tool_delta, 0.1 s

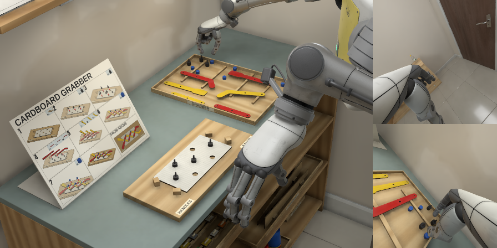R 43 1090 2022, -6 100 0, -97 -6 22, 15, tips 15 29 134, 16 73 135, 6 47 80, -11 43 71. L 94 678 744, 0 100 0, 72 0 70, 104, tips 9 10 133, 25 -112 135, 6 -113 135, -11 -113 131. Base. Camera 1159, -2 58 82, 100 4 0

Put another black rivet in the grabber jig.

R499499511500499500500t500500500i500500500m500500500r500500499 L500500500 B500500500
